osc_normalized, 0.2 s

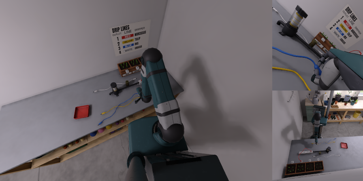R 471 91 917, 21 2 -98, 95 21 21, 3, tips 18 34 106, 19 58 108, 7 45 62. Base. Camera 8 166 1742, 52 -6 -85, -10 -99 0

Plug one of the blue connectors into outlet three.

[0.195, -0.090, 0.053, 0.189, -0.077, -0.231, 1.00, -0.004, 0.005, -0.006, 0.000, 0.000, 0.000, 0.000, 0.000, 0.000, 0.000, 0.000, 0.000]
